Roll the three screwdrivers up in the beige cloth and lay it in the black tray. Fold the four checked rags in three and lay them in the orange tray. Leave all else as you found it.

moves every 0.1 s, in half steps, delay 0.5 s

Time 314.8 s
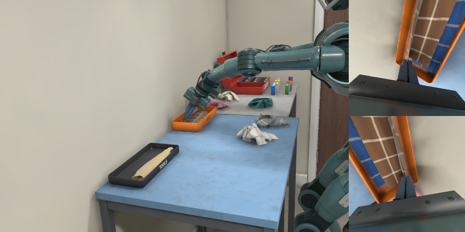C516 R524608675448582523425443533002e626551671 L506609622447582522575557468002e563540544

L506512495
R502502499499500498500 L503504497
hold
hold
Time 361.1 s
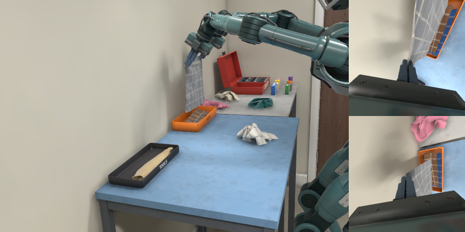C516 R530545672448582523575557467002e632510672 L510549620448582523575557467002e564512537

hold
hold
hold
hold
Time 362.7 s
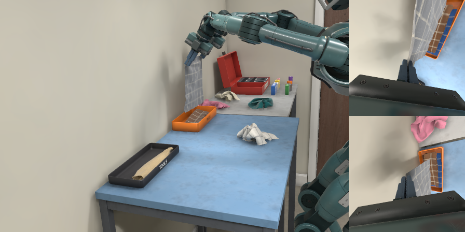C516 R530545672448582523575557467002e632510672 L510549620448582523575557467002e564512537

R489514512502498506500 L492512512502500506500
R485522517503498507500 L487520516502500506500
R484522518503500507500 L485522517503500507500
R485524517503500507500e500508503 L484524515503500507500
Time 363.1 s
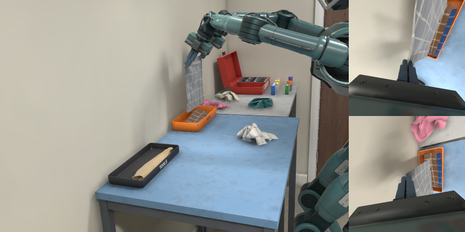C516 R530545672448582523575557467002e632510672 L510549620448582523575557467002e564512537

R484524513503500507500 L484522515503500507500
R483524511502500506500 L483524514503500507500
R482526510502500506500 L483526511502500506500
R482526510502500506500 L482528507502500506500
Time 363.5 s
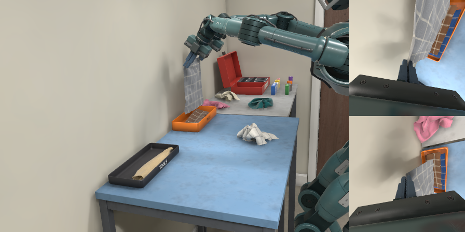C516 R528549675444579524573561469002e632512673 L508552623445580524573560468002e564513539

R484528508502500506500 L484528505502500506500
R487524506502500506500 L485524507502500506500
R490520503 L488518504501500504500
R494510502501500504500 L494510502
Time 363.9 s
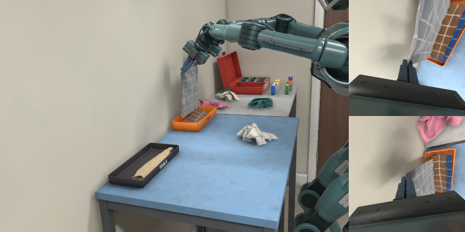C516 R524554677441576526570565470002e631514673 L505557626441576526570565470002e564517541

L498502501501500502500
R500500500500500500500
hold
hold
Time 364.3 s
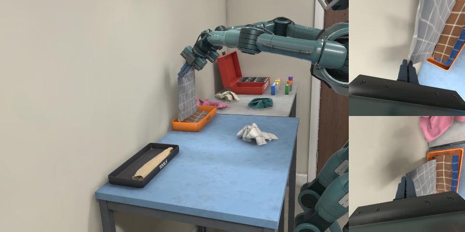C516 R521559679438574527568568471002e630518673 L502563628438574527568568471002e564521542

hold
hold
hold
hold
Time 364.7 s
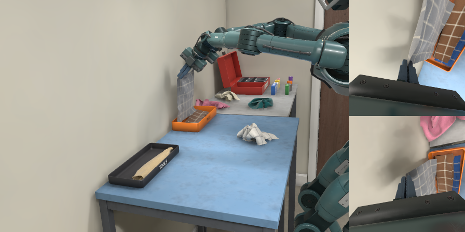C516 R521560679437573527567568471002e630519673 L501563628438573528567568471002e564522543

hold
hold
hold
hold
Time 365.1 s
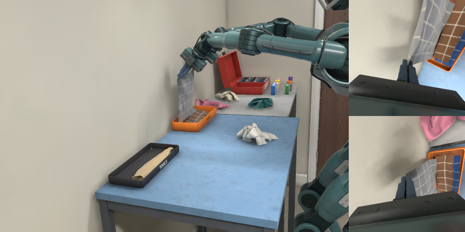C516 R521560679437573527567568471002e630519673 L501563628438573528567568471002e564522543

hold
hold
R503494495 L502506496
R505488491 L502510490
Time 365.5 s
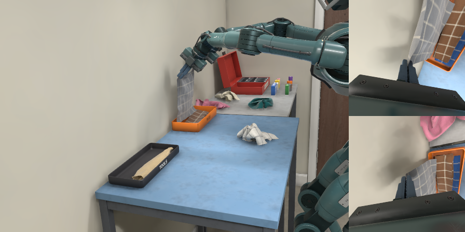C516 R521560679437573527567568471002e630519673 L501563628438573528567568471002e564522543

R507488489 L506514488
R510492490502500499500 L508514491
R511498494 L509516495499498498500e500492497
R512502496499500498500 L510514497e500494497
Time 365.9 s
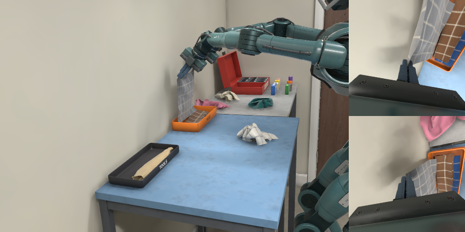C516 R521560679437573527567568471002e630519673 L501563628438573528567568471002e564522543

R512506496 L513512497499500498500
R512508493499500498500 L513514494
R513512494500500497500 L512514493499500498500
R513512494 L512512493
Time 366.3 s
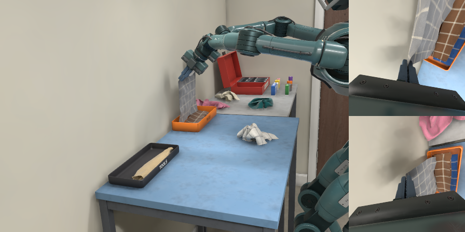C516 R522558677438573527567568471002e631517674 L503566626438573527567568471002e562522540

R516514495499500498500 L516512495
R515514493 L516510495499500498500
R513512494 L513508494
R510510497 L509506495
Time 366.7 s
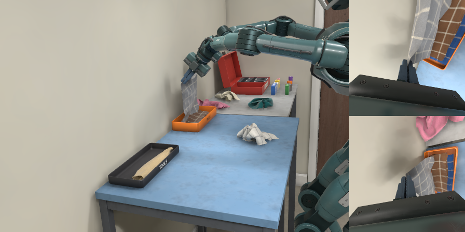C516 R525559675439574527568567471002e632517675 L505569625438574526568567471002e562521539

R504506499499500498500 L503504497
hold
R499500498500500500500
hold
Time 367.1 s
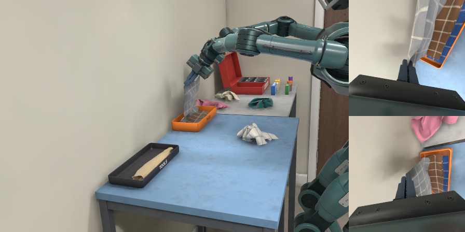C516 R528562674439575526569566470002e634517676 L509572623439575526569566470002e561522537

hold
hold
hold
hold
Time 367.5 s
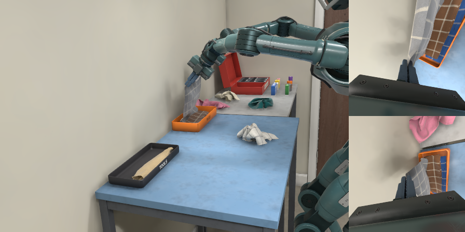C516 R529563674440576526569565470002e635517677 L509573623439575526569566470002e561522536

R498488501 L500488500
R497474503 L498476501502502499500
R496468501 L496470501
R494470502 L494472502500500500500
R487474506 L488476507
R481478508 L482478510
R476486509 L476484509
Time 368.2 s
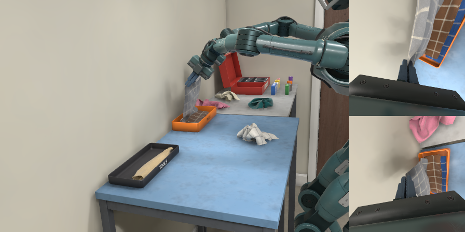C516 R529563674440576526569566470002e635517677 L509572623439575526569566470002e561521536

R476490509 L476490509
R485494507 L485494507
hold
hold
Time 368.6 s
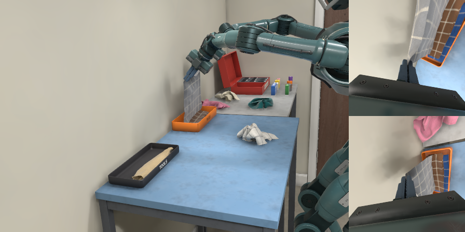C516 R528557674440576526569565470002e634515676 L508566623440576526569565470002e562520537

R500500500
hold
hold
hold
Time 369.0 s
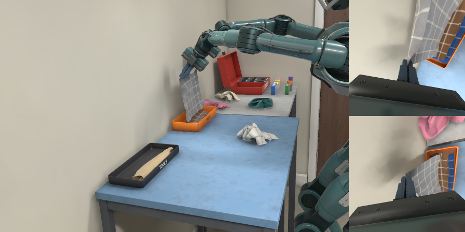C516 R523554676440576526569565470002e630515673 L503563625440576526570565470002e563520541

hold
hold
hold
hold
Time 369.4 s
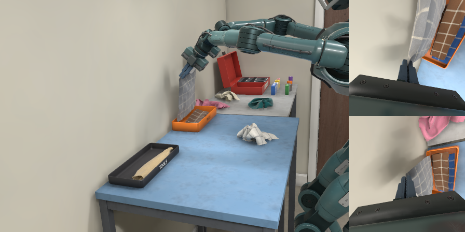C516 R523554676440576526569566470002e630515673 L503563626440576526569566470002e563520541

hold
hold
hold
hold
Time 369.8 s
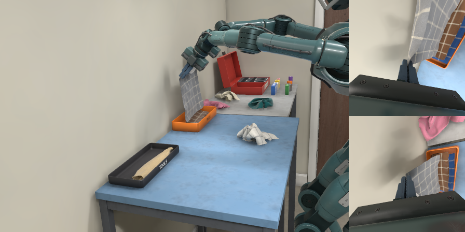C516 R523554676440576526569566470002e630515673 L503563626440576526569566470002e563520541

hold
hold
hold
hold
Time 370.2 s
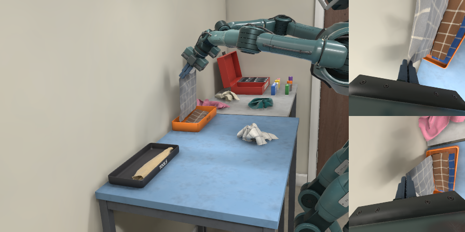C516 R523554676440576526569566470002e630515673 L503563626440576526569566470002e563520541

hold
hold
hold
hold
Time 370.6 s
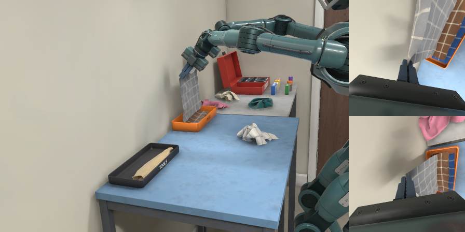C516 R523554676440576526569566470002e630515673 L503563626440576526569566470002e563520541

hold
hold
hold
hold
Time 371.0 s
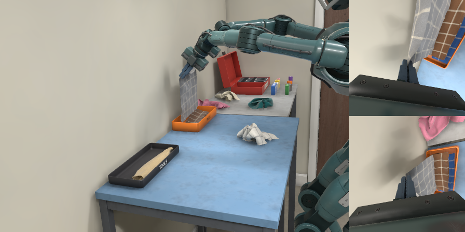C516 R523554676440576526569566470002e630515673 L503563626440576526569566470002e563520541

hold
hold
hold
R494500502 L496500501
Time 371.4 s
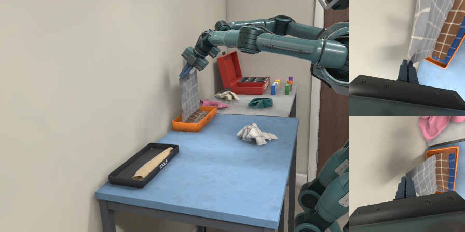C516 R523554676440576526569566470002e630515673 L503563626440576526569566470002e563520541

R485502504501500502500 L488502502
R478502505 L485502504
R477502506501500502500 L484502503501500502500
R479502506 L485500504
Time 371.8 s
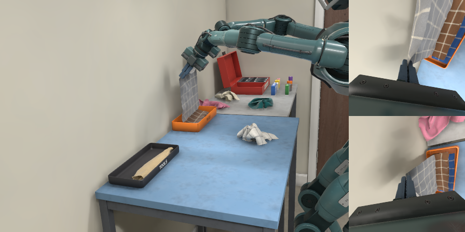C516 R523554676440576526569566470002e630515673 L503563626440576526569566470002e563520541

R482502507503500503500 L487502503
R487504506 L491504502500500503500
R493508503 L496506501
R497512500 L497510500
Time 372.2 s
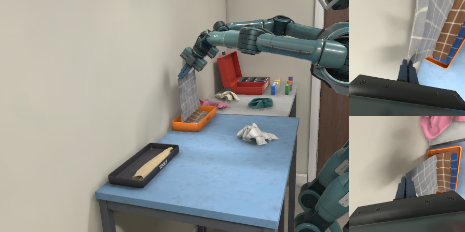C516 R520554677440575526569566470002e628516671 L502563626440576526569565470002e563521542

R500516500 L497514500
R501518502 L500516500
R503516500 L502514499
R507512497 L507512497
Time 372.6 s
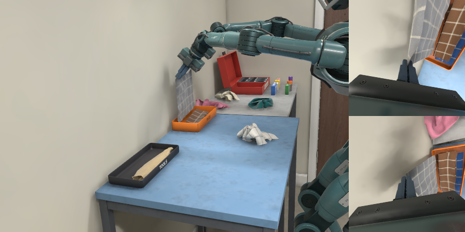C516 R517555678439574527568567471002e625518669 L499564627439575526569566470002e564522544

R513508494 L513508494e497488487
R518504493e515490509 L518504493e495486484
R518502493 L516500492
R516500492499500498500 L516502492
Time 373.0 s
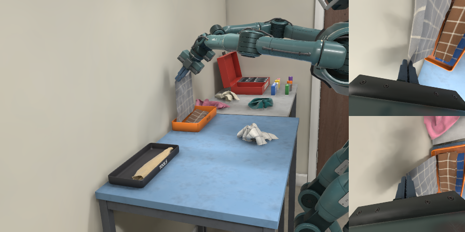C516 R516558679439574527568567471002e625519669 L499567627439575526568567470002e564524544

R518502493 L518502493499500498500
R518502493499500498500 L518502493
R518502493 L515500493
R515502493499500498500 L515500493500500497500
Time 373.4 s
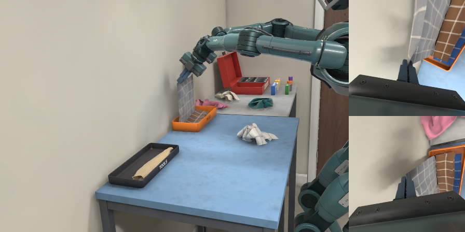C516 R519560678439574527568567471002e627519671 L501568626439574527568567470002e563522541

R516502495 L515504493
R516506492 L518506493
R518510493 L516508492
R516512495499500498500 L518510493499500498500
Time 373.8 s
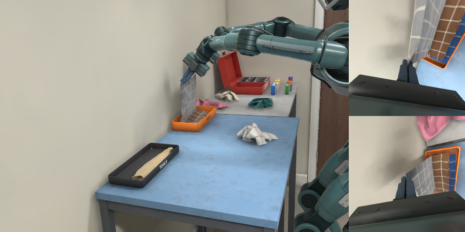C516 R522560676439575527569566470002e630517673 L505569624439575526569566470002e562521538

R515510493 L515510493
R512510493 L512508496
R510508497 L509506495
R504504499502500499500 L506504498
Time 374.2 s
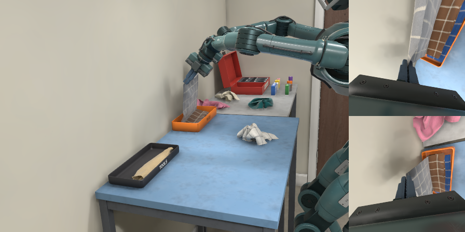C516 R526561674440576526569566470002e632517675 L508570622440576526570565470002e561521536

hold
hold
R500500500
hold
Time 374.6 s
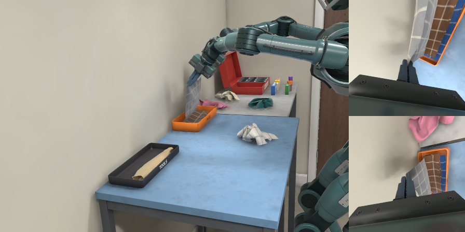C516 R529563673440576526570565470002e635517677 L511571621441576526570564470002e560521534

hold
hold
hold
hold
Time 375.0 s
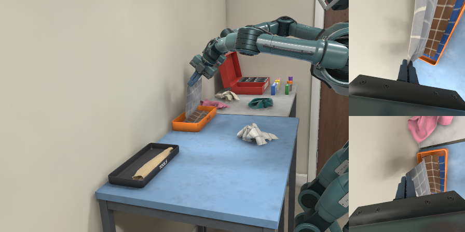C516 R530564673441576526570565470002e635517677 L512572621441577526570564470002e560521533

R506506498499500498500 L506506498499500498500
R512514496 L512510496497500497500
R516520495497500497500 L515514493
R515524493497500497500 L518516493500500497500
R515524493497500497500 L515518493499500496500
R513524494497500497500 L513518494
R512526496497502497500 L513520494497500497500e500498500
R509528495499500496500 L512522496497500497500
